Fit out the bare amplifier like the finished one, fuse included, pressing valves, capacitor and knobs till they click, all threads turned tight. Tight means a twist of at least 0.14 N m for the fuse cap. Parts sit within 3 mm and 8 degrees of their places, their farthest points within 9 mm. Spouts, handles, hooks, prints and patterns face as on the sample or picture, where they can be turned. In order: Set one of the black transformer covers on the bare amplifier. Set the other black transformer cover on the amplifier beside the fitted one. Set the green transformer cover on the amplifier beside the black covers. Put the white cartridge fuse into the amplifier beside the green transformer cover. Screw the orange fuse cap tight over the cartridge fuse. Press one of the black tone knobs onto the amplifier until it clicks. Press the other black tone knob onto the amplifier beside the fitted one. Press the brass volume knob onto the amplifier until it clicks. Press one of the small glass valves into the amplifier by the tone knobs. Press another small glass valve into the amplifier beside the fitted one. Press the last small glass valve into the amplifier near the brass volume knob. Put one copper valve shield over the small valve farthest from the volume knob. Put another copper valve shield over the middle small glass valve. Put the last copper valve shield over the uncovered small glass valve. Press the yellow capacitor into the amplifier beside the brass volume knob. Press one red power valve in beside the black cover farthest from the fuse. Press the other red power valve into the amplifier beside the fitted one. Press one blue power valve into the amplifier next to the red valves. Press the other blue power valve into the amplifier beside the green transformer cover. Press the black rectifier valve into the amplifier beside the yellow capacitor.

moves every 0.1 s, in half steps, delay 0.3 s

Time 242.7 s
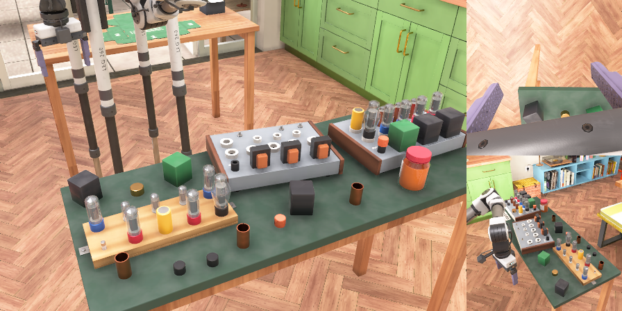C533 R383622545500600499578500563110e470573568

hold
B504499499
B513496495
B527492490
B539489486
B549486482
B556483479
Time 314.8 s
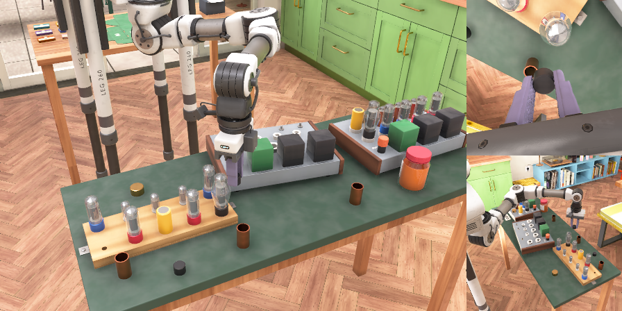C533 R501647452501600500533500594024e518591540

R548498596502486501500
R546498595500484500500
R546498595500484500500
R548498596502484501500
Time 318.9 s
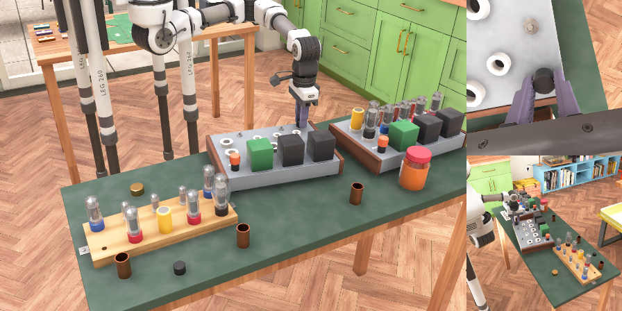C533 R549668551501600501474500597024e513602633

hold
hold
hold
hold
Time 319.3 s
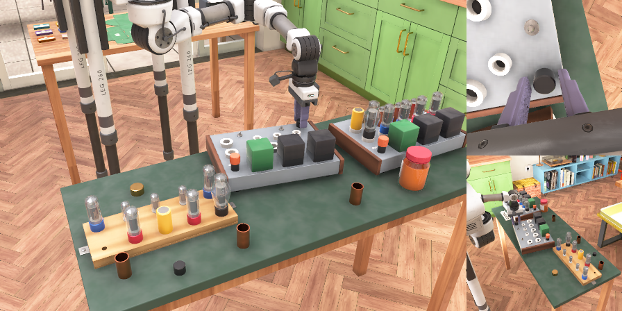C533 R548668550501600501474500597035e513601633

hold
R502500501
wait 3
R500470500
R500438496500500500509
R497414480
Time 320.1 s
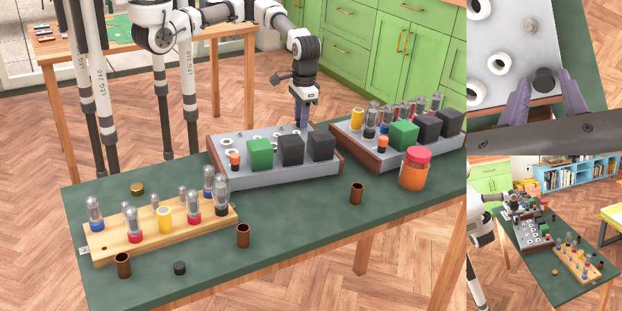C533 R549668551501600501474500597035e513601633

R496408462
R492422437
R489446414
R482476398
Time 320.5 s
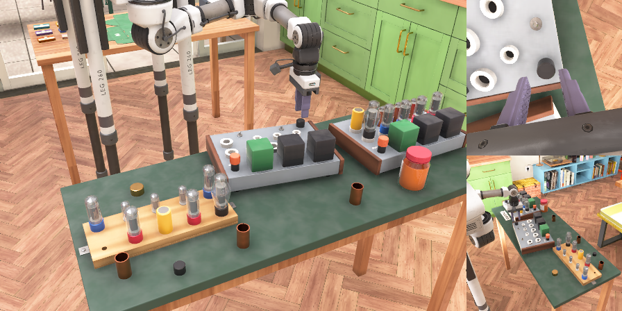C533 R549656549501600501474500597043e513595631

R478500392
R476512392
R473516393
R467516393
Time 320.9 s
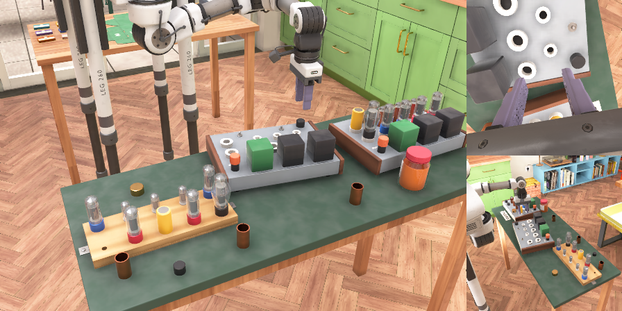C533 R546644532501600501474500597044e520589617

R463518396
R461516397
R458516398
R453516400
